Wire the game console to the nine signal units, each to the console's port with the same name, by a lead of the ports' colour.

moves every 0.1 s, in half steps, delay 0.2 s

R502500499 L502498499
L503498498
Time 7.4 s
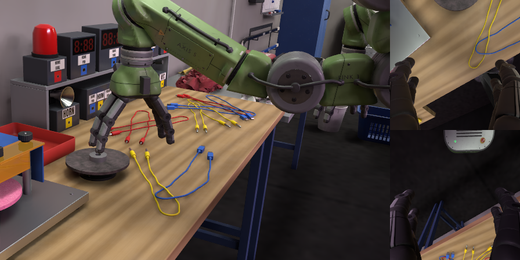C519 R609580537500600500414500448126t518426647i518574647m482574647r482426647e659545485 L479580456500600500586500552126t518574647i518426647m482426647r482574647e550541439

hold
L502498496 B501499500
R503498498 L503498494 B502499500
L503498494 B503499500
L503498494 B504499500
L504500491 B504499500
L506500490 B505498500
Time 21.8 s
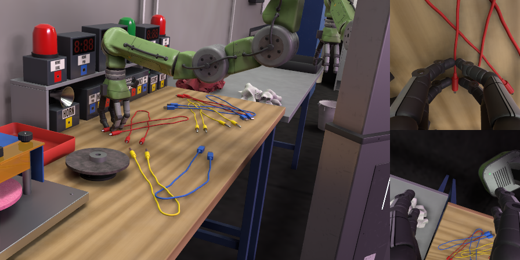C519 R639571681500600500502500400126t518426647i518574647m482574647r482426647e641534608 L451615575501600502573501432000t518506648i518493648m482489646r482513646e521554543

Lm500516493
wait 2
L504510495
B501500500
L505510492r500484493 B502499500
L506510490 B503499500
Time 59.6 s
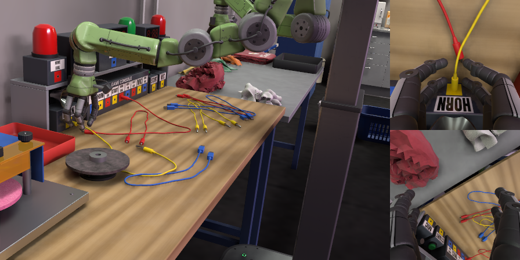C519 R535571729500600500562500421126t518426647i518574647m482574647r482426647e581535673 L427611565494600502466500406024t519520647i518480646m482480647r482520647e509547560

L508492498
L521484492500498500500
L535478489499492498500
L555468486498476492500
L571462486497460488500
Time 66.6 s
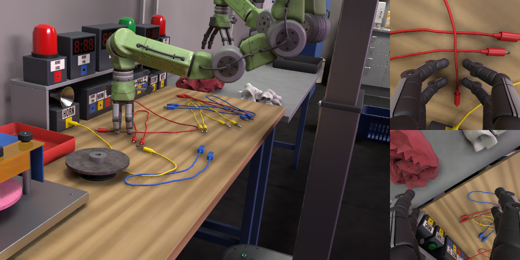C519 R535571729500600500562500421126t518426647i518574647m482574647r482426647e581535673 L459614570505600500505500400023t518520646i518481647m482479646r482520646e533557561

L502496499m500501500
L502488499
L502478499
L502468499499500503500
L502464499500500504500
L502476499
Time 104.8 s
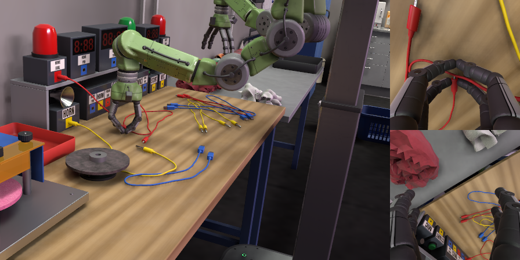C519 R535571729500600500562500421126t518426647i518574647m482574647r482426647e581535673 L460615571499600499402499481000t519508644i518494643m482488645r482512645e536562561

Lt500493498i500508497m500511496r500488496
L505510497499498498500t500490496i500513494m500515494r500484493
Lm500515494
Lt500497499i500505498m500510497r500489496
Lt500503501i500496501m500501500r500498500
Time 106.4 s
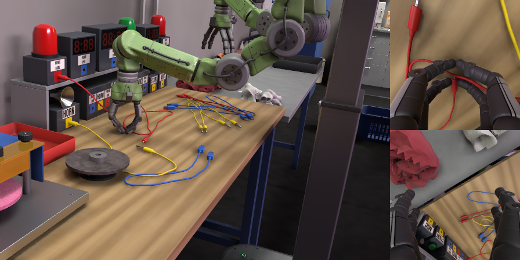C519 R535571729500600500562500421126t518426647i518574647m482574647r482426647e580535673 L460615571499600499402499481001t518509645i518492644m482488645r482512645e536562561

Lt500491496i500513494m500515494r500484494
Lt500491496
Lt500496499i500506498m500510497r500489496
Lt500502501i500496502m500502500r500498500
Lt500503501
hold
Lt500498500i500502499m500505499r500494499
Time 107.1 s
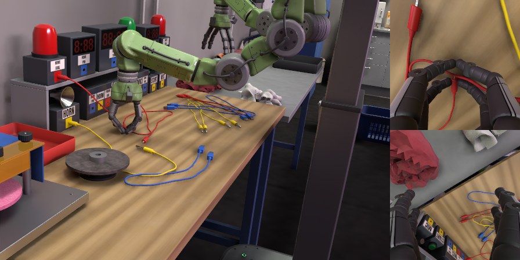C519 R535571729500600500562500421126t518426647i518574647m482574647r482426647e580535673 L460615571499600499402499481000t518508645i518493645m482488645r482512645e536562561

Lt500493497i500510495m500512495r500487495
Lt500490496i500513494m500515494r500484494
Lt500492496r500484493
Lt500500499i500501500m500505499r500494499
Lt500503501i500497501m500502500r500498500
Li500497501
Lm500502500
Lt500496498i500506498m500509497r500491497
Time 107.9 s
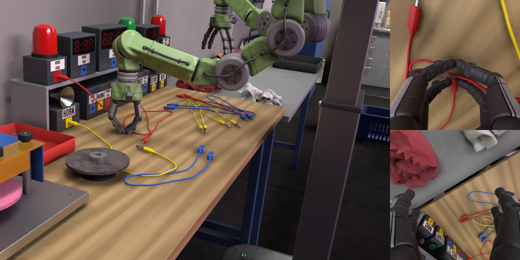C519 R535571729500600500562500421126t518426647i518574647m482574647r482426647e580535673 L460615571499600499402499481000t518509645i518493644m482488645r482512645e536562561

Lt500491496i500513494m500515494r500484494
Lt500491496
Lt500492497i500511495
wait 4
Lt500495497i500507496m500512495r500488495
L505500497t500502501i500497501m500502500r500498500
L505480501t500503501
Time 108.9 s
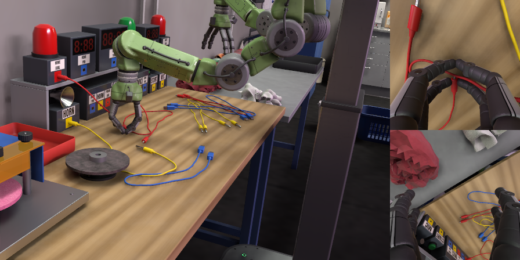C519 R535571729500600500562500421126t518426647i518574647m482574647r482426647e580535673 L460615571499600499402499481000t518506644i518495644m482488645r482511645e536562561

L505456516499490498500i500497501m500502500
L507434543500464500500t500500499i500501500m500504499r500495499
L510434568503440501500t500494497i500507496m500511495r500489495
L510452587503428501500t500490496i500513494m500516493r500483493
L505476599503426501500
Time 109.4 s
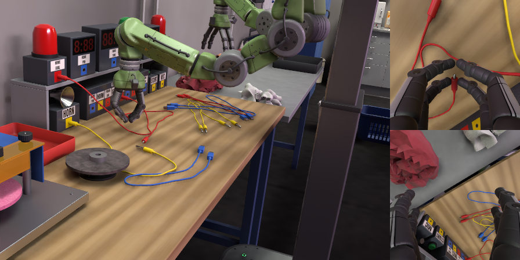C519 R535571729500600500562500421126t518426647i518574647m482574647r482426647e581535673 L462604580500600499410500457000t518508644i518494644m482487646r482512646e535559563

L497496604504426502500t500498500i500504499m500508497r500492497
L487512600504428502500t500503501i500497501m500502499r500499499
L475524591503438501500
L467530573501456502500r500498499
L466526545502478503500t500497498i500504498m500507497r500492497
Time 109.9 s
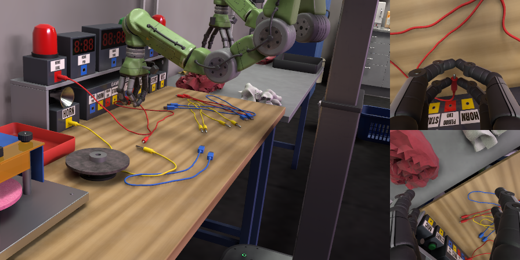C519 R535571729500600500562500421126t518426647i518574647m482574647r482426647e580535673 L459604607499600500455499411000t518508645i518493644m482487646r482512646e528560574

L476518521t500492496i500511495m500514494r500486494
L489508504503500501500t500491496i500513494m500516493r500484493
Lt500494498i500509496m500513495r500487494
Lt500502501i500499501m500503499r500497499
Lt500503501i500497502m500501500r500498500
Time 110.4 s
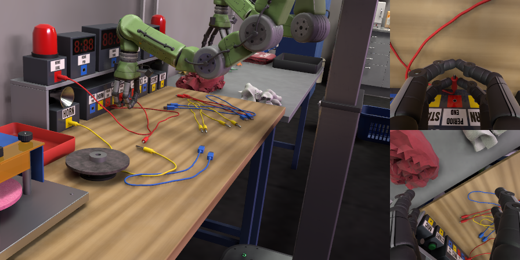C519 R535571729500600500562500421126t518426647i518574647m482574647r482426647e581535673 L454608613498600500464500407000t518506644i518495643m482488645r482511645e523559578

hold
Lt500500499i500499500m500504499r500496499
Lt500494498i500507496m500510496r500489495
L502498499501500502500t500491496i500513493m500516493r500484492
L497500499505498513500i500512494
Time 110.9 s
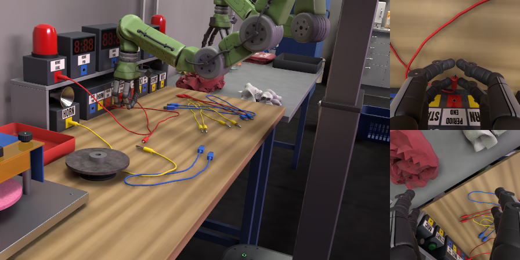C519 R535571729500600500562500421126t518426647i518574647m482574647r482426647e581535673 L454608613498600501464500407000t518508644i518493644m482488646r482511646e523559578

L493500500511498526500t500498500i500504499m500508497r500492497
L493500500509498527500t500503502i500497502m500501500r500499500
L492498502507500519500t500503501
L490500503r500498499
L488502503t500496499i500505498m500506498r500494498
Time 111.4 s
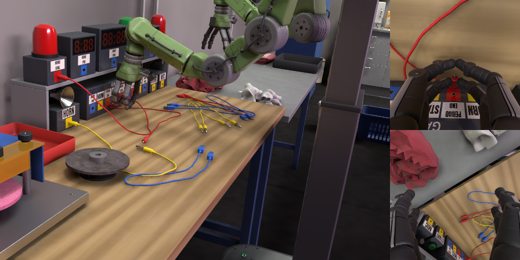C519 R535571729500600500562500421126t518426647i518574647m482574647r482426647e581535673 L452608614481598507465500407000t518508645i518493645m482490645r482510645e530565575

L488500503t500503501i500497501m500498501r500502501
L491500501t500499502i500501502m500501502r500499502
L496500500t500498501i500501502m500500502r500500502
Li500503501m500503501r500497501
Lt500496500i500504500m500505500r500495500
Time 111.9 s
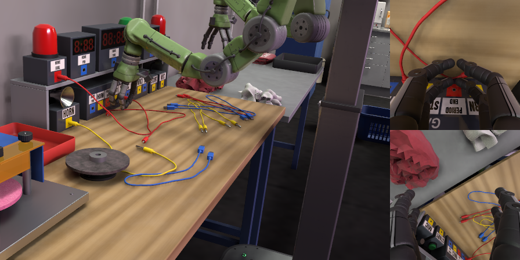C519 R535571729500600500562500421126t518426647i518574647m482574647r482426647e581535673 L449609615481598508464500407000t518508647i518492647m482490647r482509646e528564575

Lt500498499i500504498m500503499r500497499
L499498498t500493497i500511495m500510496r500491496
Lt500495498i500508497m500506497r500495497
Lm500505498r500495498
hold
Lt500496498i500506497m500504498r500496498
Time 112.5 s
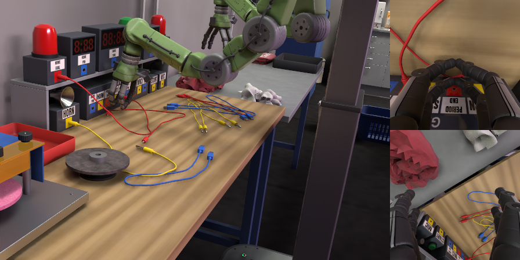C519 R535571729500600500562500421126t518426647i518574647m482574647r482426647e581535673 L448608615480598508464500407000t518506647i518494647m482494646r482506646e528564576

Lt500502499i500499498m500498499r500502499
L500498500t500510499i500490499m500490500r500510500
Lt500513500i500486500m500487501r500513501
Lm500489501
L501500497
Lr500503500
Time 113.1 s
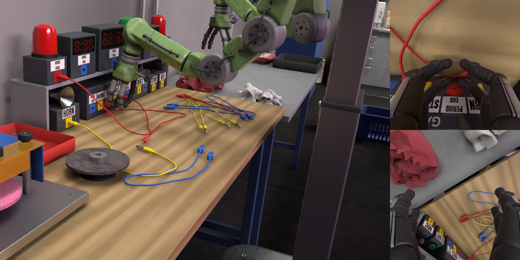C519 R535571729500600500562500421126t518426647i518574647m482574647r482426647e581535673 L448608616480598508464500407019t518518647i518483646m482483647r482517647e528563576

L508496498
L523486496
L543476502499492498500
L565470520497476488500
L577470540496464477500
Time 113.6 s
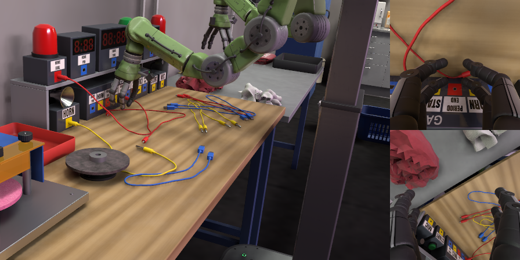C519 R535571729500600500562500421126t518426647i518574647m482574647r482426647e581535673 L455605616481598506469500405024t518520647i518480647m482481647r482520647e531564575

L574480558495460475500
L568494567496460474500
L560508569499462475500
L548520558500470481500
L529526534501484490500
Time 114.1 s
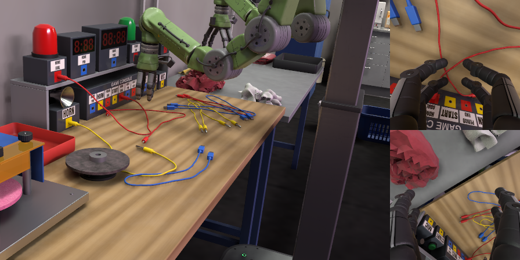C519 R535571730500600500562500421126t518426647i518574647m482574647r482426647e580535673 L472603630500600500501500400024t518520647i518480647m482481647r482520647e530560583

L514524512
L504512502
hold
hold
L502516496502502499500
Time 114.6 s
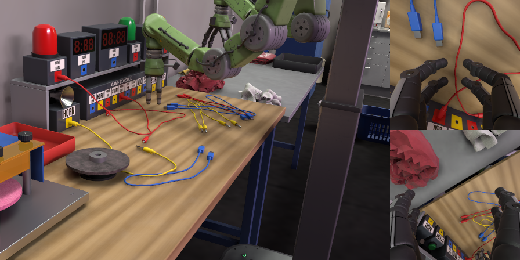C519 R535571729500600500562500421126t518426647i518574647m482574647r482426647e581535673 L476607635505600500508500400024t518520647i518480647m482481647r482520647e530561586

L504532495
L504532495
L501524497
L501518497
L501514497
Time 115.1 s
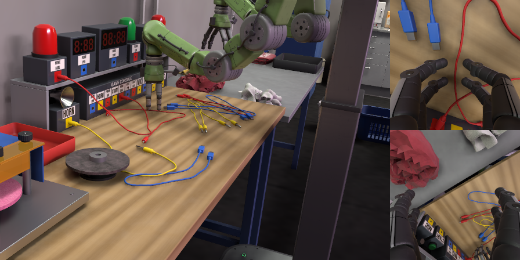C519 R535571730500600500562500421126t518426647i518574647m482574647r482426647e581535673 L476615635505600501507500400024t518520647i518480647m482481647r482520647e531563585

L502510496
L502510496t500497500i500503500m500503500r500498500
Lt500495500i500505500m500505500r500496500
Lt500495500i500505500
Lt500495500i500505500
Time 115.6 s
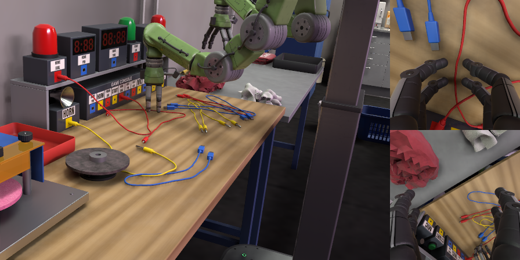C519 R535571729500600500562500421126t518426647i518574647m482574647r482426647e580535673 L476615635504600501508501400017t518516647i518483647m482482646r482519646e531563584

Lt500495500i500506500m500504501r500496501
Lt500495500m500504501
Lt500495500i500506500m500505500r500496501
Lt500495500i500506500m500506500r500495500
Lt500495500i500506500m500506500r500494500
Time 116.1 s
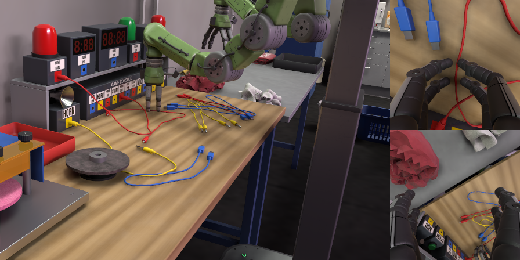C519 R535571729500600500562500421126t518426647i518574647m482574647r482426647e580535673 L476615635504600501507501400004t518510647i518489647m482485647r482517647e531563584

Lt500495500i500506500m500505500
Lt500494500i500506500m500506500r500495500
Lt500494499i500507499r500495500
Lt500494499m500505500r500495500
Lm500506500r500495500
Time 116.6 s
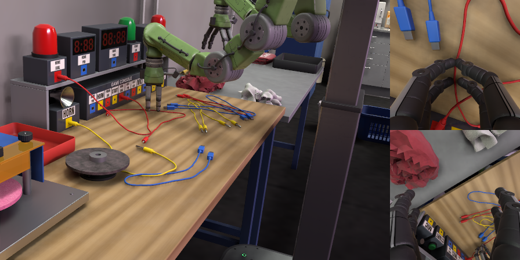C519 R535571730500600500562500421126t518426647i518574647m482574647r482426647e580535673 L476615635504600501507501400000t518506648i518494648m482492647r482511647e531563585

Lr500495500
Lm500506500r500494500
L511508491
L521506488m500505499r500493499
L536506483t500490496i500513494m500509496r500491496
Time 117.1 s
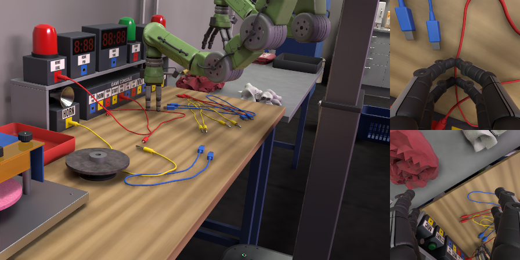C519 R535571730500600500562500421126t518426647i518574647m482574647r482426647e580535673 L476614635504600501507501400000t518505649i518493649m482495648r482506648e532564584

L550504478t500482491i500525487m500522488r500479489
L560504476t500475485i500536477m500532479r500469480
L564504474t500474483i500538474m500534476r500467477
L565502473t500474484
L565502473m500534477r500467478
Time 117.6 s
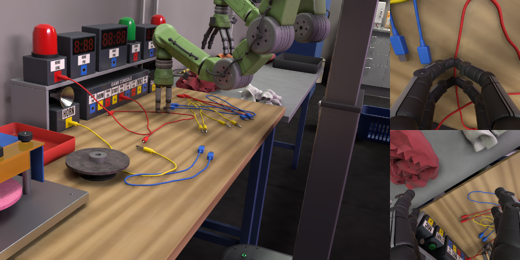C519 R535571729500600500562500421126t518426647i518574647m482574647r482426647e581535673 L490615629504600501507501400000t518503647i518493649m482496647r482505647e541568578

L558502477
L551502479
L539502484
L528502488
hold
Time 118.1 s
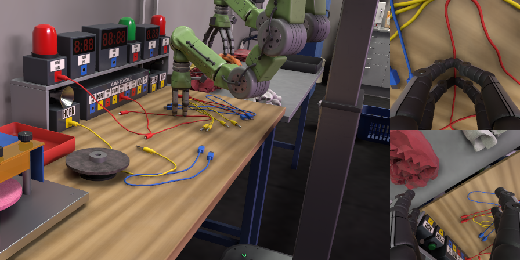C519 R535571729500600500562500421126t518426647i518574647m482574647r482426647e580535673 L502615625504600501507501400000t518502647i518493649m482496647r482505647e551571570

L507502496
hold
hold
L502500496
L501498497t500476485i500538475m500533478r500468479
L501498497t500485490i500527483m500523485r500477486
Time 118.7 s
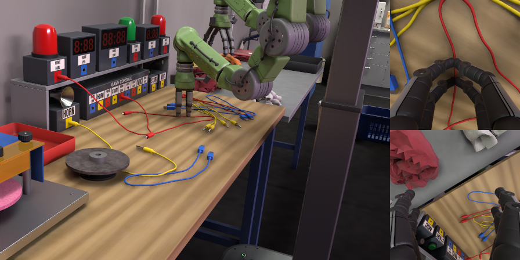C519 R535571730500600500562500421126t518426647i518574647m482574647r482426647e580535673 L504614624505600501507501400000t518502647i518493649m482496647r482505647e552571569

Lt500503496i500505493m500502495r500497495
Lt500515499i500489498m500487499r500512499
Lt500515500i500486499m500485500r500514500
Li500487501
hold
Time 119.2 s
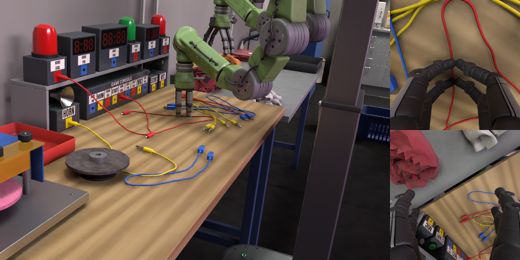C519 R535571729500600500562500421126t518426647i518574647m482574647r482426647e580535673 L504614624505600501507500400011t518514646i518488646m482488646r482513646e552571569

hold
hold
hold
L502496499
L502488499
L501478497
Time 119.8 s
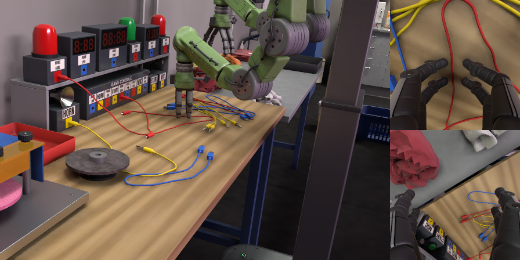C519 R535571729500600500562500421126t518426647i518574647m482574647r482426647e580535673 L504614624505600501507501400023t518520647i518481647m482480647r482520647e552571569

L501468497
L501464497499500503500
L502476499
hold
hold
